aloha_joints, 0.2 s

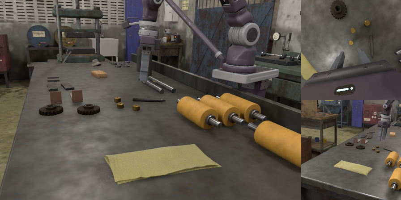R joints 16 30 -4 113 3 32 16, 454 -165 127, 8 -3 -100, -60 -80 -2, 49. Camera 986 524 301, -61 -74 -29, -78 63 2
[0.276, 0.518, -0.062, 1.980, 0.049, 0.554, 0.276, 0.44]

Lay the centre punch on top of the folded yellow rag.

[0.426, 0.538, -0.059, 2.001, 0.061, 0.560, 0.163, 0.43]
